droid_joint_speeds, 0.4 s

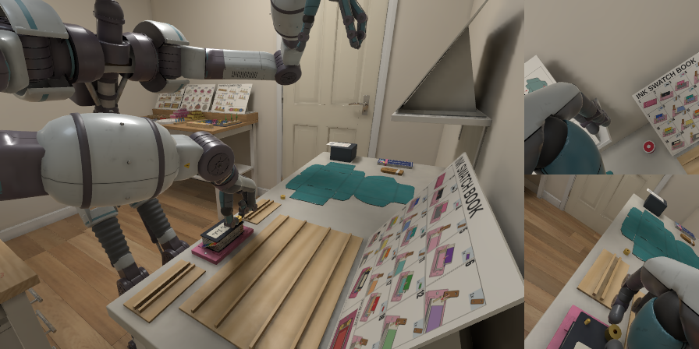R joints 93 44 -95 116 82 -45 -21, 527 9 48, -1 0 -100, 0 100 0, 9, tips 21 38 133, 30 78 135, 9 56 86. L joints 102 53 -46 118 68 -105 51, 660 240 496, 0 0 -100, -100 0 0, 119, tips 22 14 152, 30 -130 154, 6 -130 154. Torso joints 483. Base. Camera 906 -455 412, -51 78 -36, 84 54 -2

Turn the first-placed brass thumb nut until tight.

[0.00, 0.00, 0.00, 0.00, 0.00, 0.00, 0.00, 1.00, -0.003, 0.023, -0.004, 0.004, -0.021, -0.004, 0.000, 0.000, 0.000, 0.00, 0.00, 0.00, 0.00, 0.00, 0.00, 0.00, 0.00, 0.000, 0.000, 0.000, 0.000, 0.000, 0.000, 0.000, 0.000, 0.000, 0.000, 0.000, 0.000, 0.000]
